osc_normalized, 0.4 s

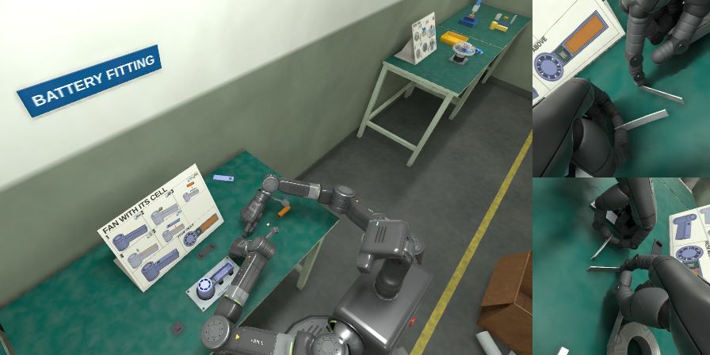R 587 -29 15, 0 10 -100, -5 99 10, 0, tips 32 78 95, 29 110 121, 5 40 64, -10 38 59, -22 37 54. L 527 83 1, 0 0 -100, -99 -11 0, 0, tips 17 -39 106, 19 -51 108, 7 -45 63, -10 -43 56, -22 -42 51. Base. Camera 94 526 1177, 42 -52 -74, -72 -69 8

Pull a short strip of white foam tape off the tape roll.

[0.000, 0.000, 0.000, 0.000, 0.000, 0.000, 1.00, 0.000, 0.000, 0.000, -0.001, -0.008, -0.001, 0.000, 0.000, 0.000, 0.000, 0.000, 0.000, 0.000, 0.000, 0.000, -0.001, 0.002, 0.000, 0.000, 0.000, 0.000, 1.00, 0.000, 0.000, 0.000, 0.000, 0.000, 0.000, 0.000, 0.000, 0.000, 0.000, 0.000, 0.000, 0.000, 0.000, 0.000, 0.000, 0.000, 0.000]
